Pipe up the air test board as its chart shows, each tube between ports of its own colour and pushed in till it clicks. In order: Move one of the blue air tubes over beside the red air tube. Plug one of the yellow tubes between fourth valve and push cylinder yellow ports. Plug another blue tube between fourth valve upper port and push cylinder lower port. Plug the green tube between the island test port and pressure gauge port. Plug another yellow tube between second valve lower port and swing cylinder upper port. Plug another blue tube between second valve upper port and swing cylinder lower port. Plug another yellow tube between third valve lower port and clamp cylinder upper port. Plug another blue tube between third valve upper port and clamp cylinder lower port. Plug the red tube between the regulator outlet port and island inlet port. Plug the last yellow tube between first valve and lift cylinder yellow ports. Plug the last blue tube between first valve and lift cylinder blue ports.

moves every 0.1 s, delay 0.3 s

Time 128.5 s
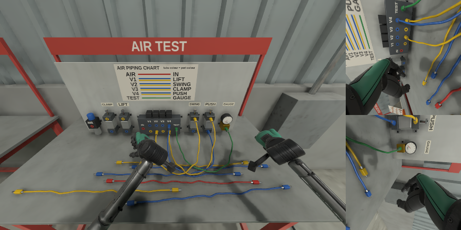C533 R612601338575565513487495599013t515527624i515567625m506543574r490540566l478539560e607591231 L456605337425565508489500401013t516473624i515433625m506456574r490460566l478461560e437607253 E500530

R500520500 L500513500
R500511499500500500500 L500507500
hold
R500501500
hold
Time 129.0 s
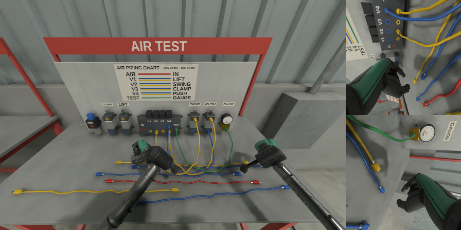C533 R616615337577564499501500600013t515527624i515567625m506543574r490540566l478539560e602595233 L456615337423564500500500400013t516473624i515433625m506456574r490460566l478461560e440608252 E500530

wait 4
R499500500 L500499501
hold
hold
L500500500
hold
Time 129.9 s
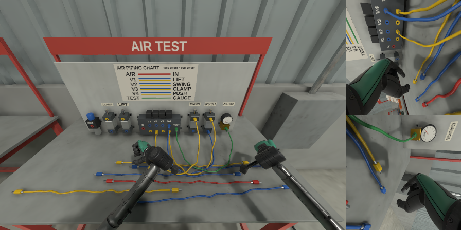C533 R616616337577564499501500600013t515527624i515567625m506543574r490540566l478539560e602596233 L456616337423564500500500400013t516473624i515433625m506456574r490460566l478461560e440608252 E500530

R500501500 L500501500
R500513501 L497513502
R499526502 L495526504500499500500
R499533501 L495534504
R500532501500501500500t500502500i500498500 L498533502500499500500t500499500i500502500
R500526500t499505500i500495500 L499527500t499496500i500505500
R500518500i500495500 L500519500
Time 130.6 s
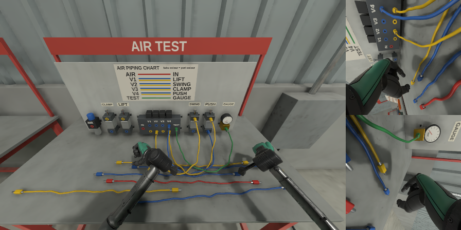C533 R615621337577564499501500600013t515527624i515567625m506543574r490540566l478539560e600597232 L455621338423564500500500400013t516473624i515433625m506456574r490460566l478461560e440609251 E500530

R500510499t500505500i501494500 L500510500t499496500i500505500
Rt500505500i500494500 Lt500496500i500505500
Ri500494500 Li501505500
Rt500502499i500497499 Lt500496500i501507499
Rt501508497i502491496m500500498r500500498l501500499 Lt500496500i501508499
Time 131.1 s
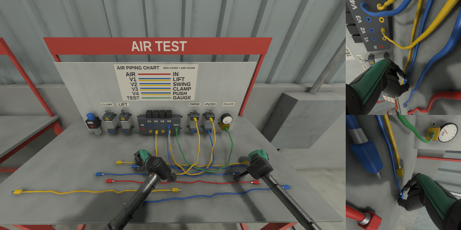C533 R615633337577564498502500600005t515532624i516561626m506544574r490540566l478539560e597599232 L454633338423564499501500400007t515469624i515438626m506456574r490460566l478461560e440609248 E500530

Rt502515495i503485494m500500497r500500497l501500497 Lt500496499i501507498
R500499500t502518493i503483493m500500497r500500497 Lt502488496i503515495m500500498r500500498l501500498
R499493498m500500497r500500497l501500497 L500493497t502480493i504523491m500500497r500500497
R498484496t502518493i503483493m500500497r500500497 L501482495t502479492i504524490m500500497r500500497l501500497
R498472492500499500500t502518494i503482493m500500497r500500497l500500498 L502467492i504523491m500500497r500500497
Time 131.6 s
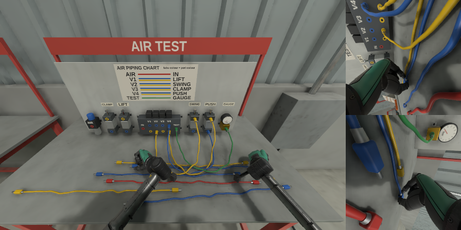C533 R615633337577564498502500600002t515534624i516558625m506544572r490540564l479539558e597599232 L454633339423564499501500400003t515466625i515441626m506456574r490460566l478461560e440609248 E500530

R498464488m500500497r500500497l500500498e513490494 L503457488m500500497r500500497l500500498
R498461483496496503500i503481492m500500497l500500498 L504453482500503501500m500500497r500500497l500500498
R497462478491491506500t502519493m500500497r500501497l500501498 L505454477500506503500m500500497r500500497l500500498e492499500
R497465471488488507500m500500497l500501498 L506460469500510505500
R496468466488487506500 L507464464500513506500m500500497r500499497l500499498
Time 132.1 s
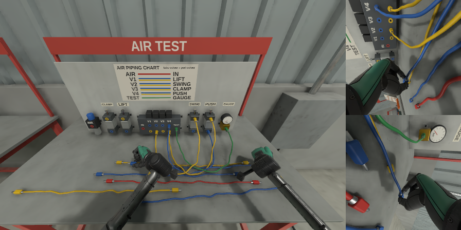C533 R615623334577564499501500600001t515535624i516558625m506544568r490540560l479539555e601597229 L455621335424564499501500400001t514465624i516442626m506456569r490460562l479461556e440609248 E500530

R492467466488486506500t503518493m500501498r500501499l500501499 L508466463501515507500e492504481
R489464471489485506500 L507464468501516507500m500500497l500499498e497504483
R485463490490485506500 L505466488501516506500e498501495
R482464512492484506500m500500499r499501499l500501499 L501470511501516505500m500499498r499499499l500499499e499498506
R479468529494483506500 L500476528501516505500e502498508
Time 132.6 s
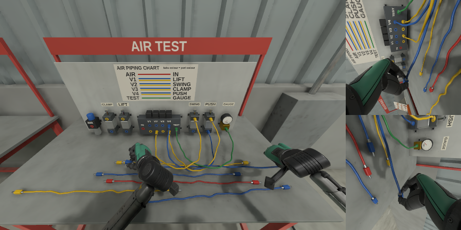C533 R612605320569572502480516597001t515536624i518558625m506544564r490541557l479540552e611586219 L459600320420558516481501402001t514465624i516442626m506456565r490459558l479460553e434610244 E500530

R475474534497483507500 L502482534502516504500e499497511
R472479534500483508500 L504486534502517504500r500498499
R468484533504483508500t504518494r500501500 L506489532502517503500
R466487532507484509500e492504527 L508492532502517501500
R464490532508485510500 L510495532502518500500
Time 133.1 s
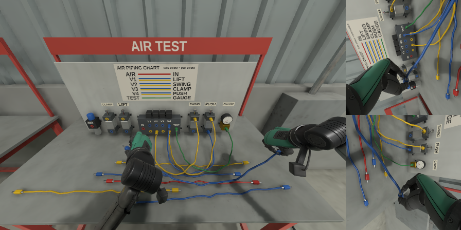C533 R601589326559580513450523583001t515536624i519558625m506545563r490542556l478542551e618577232 L461585326423550540454500411002t514465624i516442626m506455563r490459556l478459551e434610245 E500530

R463493532509486511500 L511496532501518500500
R462495532510487511500 L512497531500518500500
R461496531511487511500 L512497531499518499500
R460496530512487511500t505518493 L511498530498518498500
R459497528511487511500 L512498528498517498500
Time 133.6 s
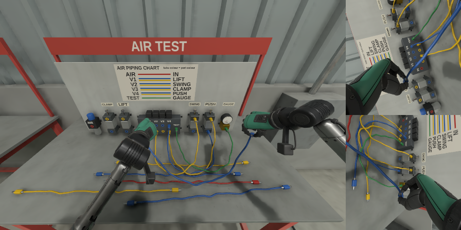C533 R580582345537585538425503566001t515535624i519558625m506545563r490543556l478542551e613580248 L466581345439547564427500432002t514465624i516442626m506455563r490457556l478458551e428606254 E500530

R458499526511487510500 L512499526497517497500
R462511520511487510500 L511505523496517497500
R468526514512486510500 L509513520496518498500
R479539510512486510500e484522484 L504519518495517498500
R489546509511486509500e484520484 L500521518494517498500t502480493
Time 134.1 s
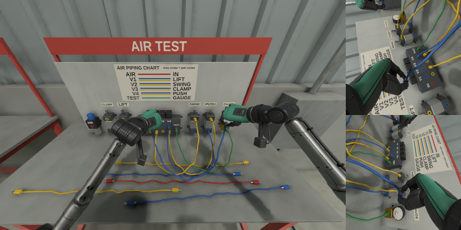C533 R561581359514581558414480548001t516535624i519558625m506545563r490543556l478542551e605586255 L473580359460550577411499454002t514465624i516442626m506455563r490457556l478458551e425601262 E500530

R491548513511486508500e481518493 L498524520494516498500
R488546519511486506500e474516506 L497526521494516498500
R484538522510487505500 L497526520494515498500
R481527523509489504500 L497522517495512499500
R482518520506493503500 L498517512497507500500
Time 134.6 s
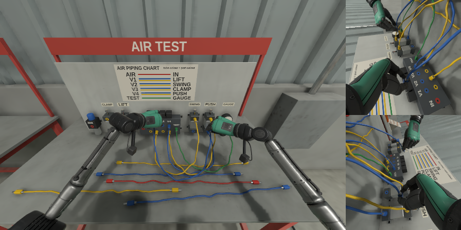C533 R548602368483566573411458517001t517535624i519558625m506545563r490543556l478542551e593597252 L476591371487559580401499485002t513465624i516442626m506455563r490457556l478458551e418595268 E500530

R486512514503497501500t501519493 L500512507498503500500
R493506507 L500506504
R498501503 L500502501
hold
hold
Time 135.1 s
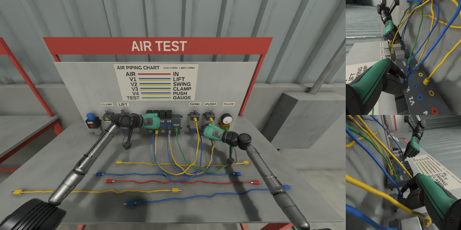C533 R540614377469557576412452500001t516535624i519558625m506545563r490543556l478542551e583599260 L476600377500564577400499500002t513465624i516442626m506455563r490457556l478458551e418592271 E500530

hold
hold
R499501500 L500501500
R495507502499501500500 L499509502498499500500
R491514504499502500500 L498517504496499500500
